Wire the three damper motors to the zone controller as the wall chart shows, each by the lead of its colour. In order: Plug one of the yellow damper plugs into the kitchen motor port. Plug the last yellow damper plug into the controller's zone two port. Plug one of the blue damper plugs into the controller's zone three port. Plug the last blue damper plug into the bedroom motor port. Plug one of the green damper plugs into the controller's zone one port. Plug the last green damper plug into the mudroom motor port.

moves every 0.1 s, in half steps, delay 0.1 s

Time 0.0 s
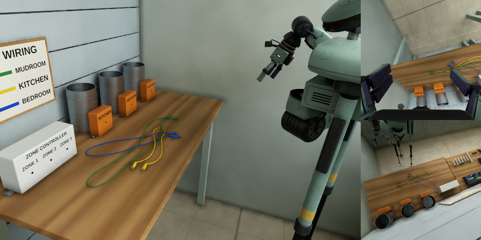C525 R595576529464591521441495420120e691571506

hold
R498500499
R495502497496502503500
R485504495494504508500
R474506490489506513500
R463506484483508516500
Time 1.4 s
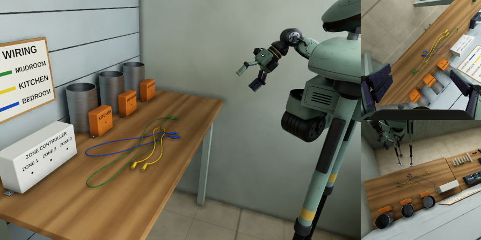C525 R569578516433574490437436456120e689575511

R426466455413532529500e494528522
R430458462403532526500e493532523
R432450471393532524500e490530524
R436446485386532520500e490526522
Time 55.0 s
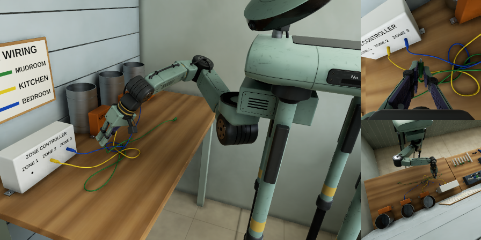C525 R435621456444583505551530580010e521570527

R432514394503470453500e357496406
R430518397505474444500e354504383
R431520404506478443500e363516365
R426524413506484452500e380526358
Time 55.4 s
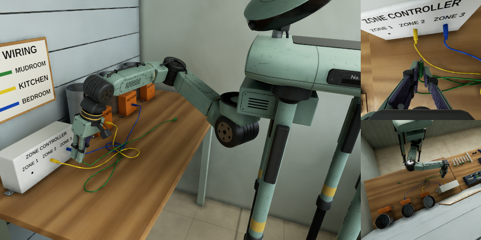C525 R420624433472596497539514591010e491569508

R424528428506490465500e406530363
R433530454504496482500e440528400
R449526482503500495500e470520443
R470514499
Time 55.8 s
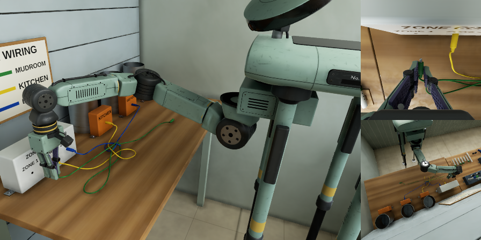C525 R404630418501600500532499595010e470576478

hold
R496500503499500502500
hold
R499500502
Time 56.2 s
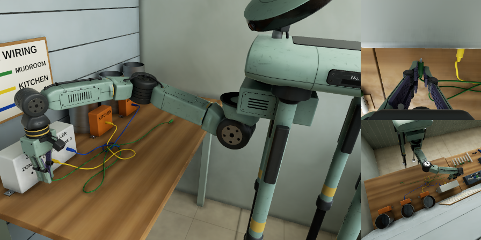C525 R402631418500600500532500595010e469576477

hold
hold
R500498500
R498498499
hold
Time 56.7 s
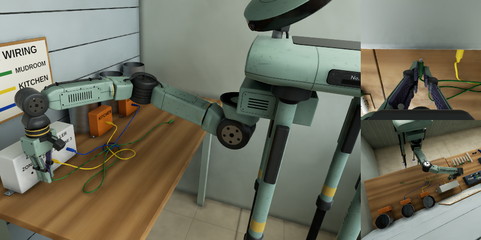C525 R402631418500600500532500595010e470577477

hold
hold
R490500502
R478500505
R474502507
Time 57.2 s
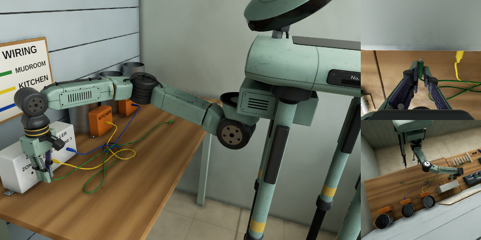C525 R401631418500600500532500595010e469577477

R476502508
R479500506
R485500504
R487500505
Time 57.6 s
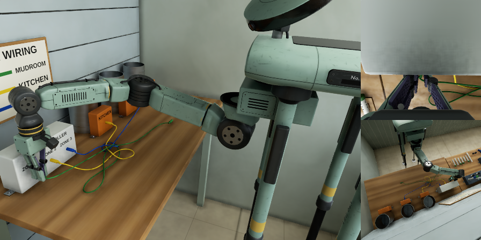C525 R395631420500600500532500595010e468578473

R488500503
R487500505
R487500505
R481500507
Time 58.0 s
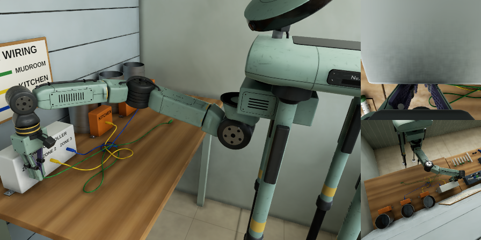C525 R394631420501600500532500595010e467579472

R479500506
R482502505
hold
hold
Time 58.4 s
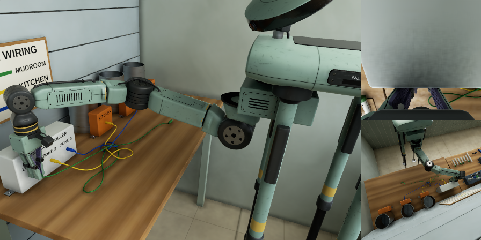C525 R393631421502600500533499595010e467579470

R482502505
R480502504
hold
R480500504
